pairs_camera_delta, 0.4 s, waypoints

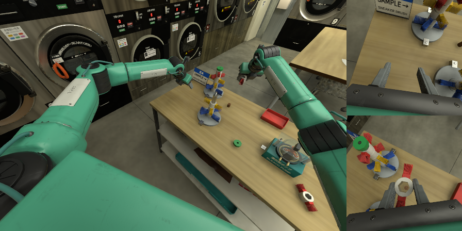R 398 -213 751, 6 17 98, 99 10 -8, 37. L 92 -199 851, 39 26 88, 72 52 -47, 58. Base. Camera 650, 0 -66 -75

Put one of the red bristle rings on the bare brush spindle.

R: position x=-109 y=+47 z=-68 rotation rx=-0.1 ry=+18.4 rz=+20.8 grip=-36 | L: position x=+0 y=+0 z=-1 rotation rx=+0.1 ry=+0.0 rz=+0.1 | base forward=+0 left=+0 turn_left=+0.0
